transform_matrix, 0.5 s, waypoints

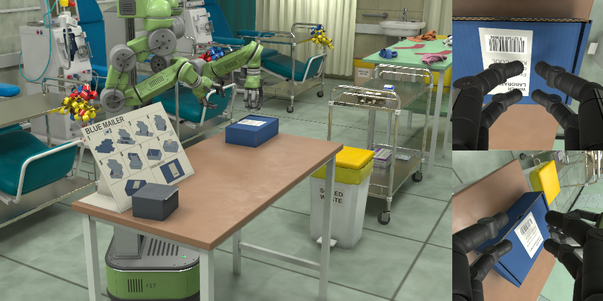R 298 -36 187, 54 57 -62, 56 30 77, 39, tips 18 -28 147, 18 27 147, -18 27 147, -18 -27 147. L 468 12 137, 2 -2 -100, 49 87 0, 11, tips 18 15 146, 18 -12 146, -18 -13 146, -18 13 146. Base. Camera 331 -2542 794, 0 95 -32, 100 0 0
right matrix: -0.623 0.562 0.543 0.298 0.766 0.300 0.569 -0.036 0.157 0.771 -0.618 0.187; gripper: 0.039; thumb: 0.018 -0.028 0.147; index: 0.018 0.027 0.147; middle: -0.018 0.027 0.147; ring: -0.018 -0.027 0.147
left matrix: -0.869 0.494 0.022 0.468 0.493 0.870 -0.016 0.012 -0.027 -0.003 -1.000 0.137; gripper: 0.011; thumb: 0.018 0.015 0.146; index: 0.018 -0.012 0.146; middle: -0.018 -0.013 0.146; ring: -0.018 0.013 0.146
base: 0.000 0.000 0.000

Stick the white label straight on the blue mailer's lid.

right matrix: -0.624 0.561 0.544 0.298 0.766 0.301 0.568 -0.038 0.155 0.771 -0.617 0.193; gripper: 0.050; thumb: 0.018 -0.033 0.147; index: 0.018 0.033 0.147; middle: -0.018 0.033 0.147; ring: -0.018 -0.033 0.147
left matrix: -0.869 0.494 0.023 0.518 0.493 0.870 -0.015 0.061 -0.028 -0.002 -1.000 0.166; gripper: 0.040; thumb: 0.018 0.028 0.146; index: 0.018 -0.028 0.146; middle: -0.018 -0.028 0.146; ring: -0.018 0.028 0.147
